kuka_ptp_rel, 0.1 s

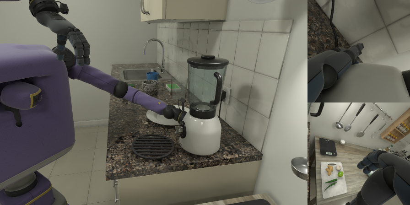R joints 128 0 -80 88 -93 100 -92, 406 82 402, 0 0 -100, 100 0 0, 83, tips 17 -11 104, 26 92 107, 7 92 107. L joints 36 50 -34 60 -59 1 -130, 659 525 76, 86 -51 5, -48 -77 42, 0, tips 59 -81 68, 26 -83 102, 7 -83 102. Torso joints 396. Camera 881 -227 482, -52 77 -37, 83 56 0

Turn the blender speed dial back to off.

R: PTP_REL {A1 0.01, A2 -0.06, A3 0.00, A4 -0.06, A5 -0.01, A6 0.00, A7 -0.01}
L: PTP_REL {A1 -0.19, A2 -0.14, A3 0.41, A4 -0.07, A5 -0.16, A6 0.25, A7 -0.08}
L: SET_thumb({thumb_x -1.1, thumb_y -0.3, thumb_z -0.1})
L: SET_middle({middle_x 0.0, middle_y 1.6, middle_z -0.3})
